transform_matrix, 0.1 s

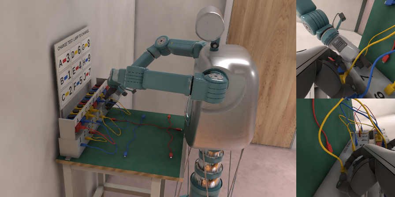R 607 -166 51, 58 5 -81, -4 100 3, 3, tips 18 33 106, 20 58 108, 7 45 62. L 593 -112 147, 56 1 -83, 6 100 5, 10, tips 19 -29 107, 19 -63 108, 6 -45 62. Base. Camera 155 1277 847, 13 -89 -43, -98 -17 5
right matrix: -0.811 -0.042 0.583 0.607 -0.015 0.999 0.051 -0.166 -0.585 0.033 -0.811 0.051; gripper: 0.003; thumb: 0.018 0.033 0.106; index: 0.020 0.058 0.108; middle: 0.007 0.045 0.062
left matrix: -0.827 0.061 0.558 0.593 0.081 0.997 0.011 -0.112 -0.556 0.054 -0.829 0.147; gripper: 0.010; thumb: 0.019 -0.029 0.107; index: 0.019 -0.063 0.108; middle: 0.006 -0.045 0.062
base: 0.000 0.000 0.000

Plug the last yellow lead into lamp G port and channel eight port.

right matrix: -0.812 -0.044 0.582 0.609 -0.017 0.999 0.051 -0.165 -0.584 0.032 -0.811 0.051; gripper: 0.000; thumb: 0.018 0.049 0.097; index: 0.021 0.042 0.097; middle: 0.007 0.045 0.063
left matrix: -0.828 0.061 0.557 0.590 0.081 0.997 0.011 -0.112 -0.554 0.055 -0.831 0.147; gripper: 0.009; thumb: 0.018 -0.030 0.106; index: 0.018 -0.064 0.107; middle: 0.006 -0.043 0.070
